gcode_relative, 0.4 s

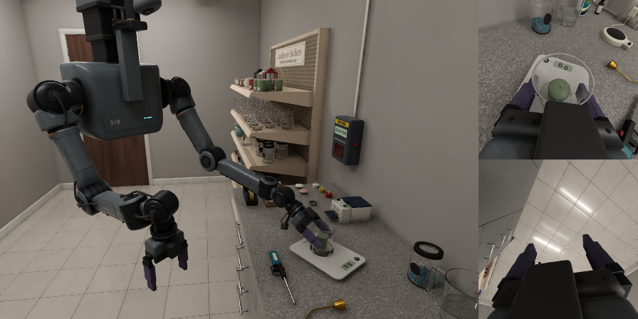R 502 -184 64, 0 0 -100, 0 -100 0, 94. L 748 303 30, 85 -5 -52, -6 -100 0, 79. Base. Camera 1064 -552 598, -61 74 -30, 77 64 0

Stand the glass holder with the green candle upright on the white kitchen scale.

T2 G91 G1 X0.4 Y0.2 Z-7.6 A0.0 B0.0 C0.0 S66.0
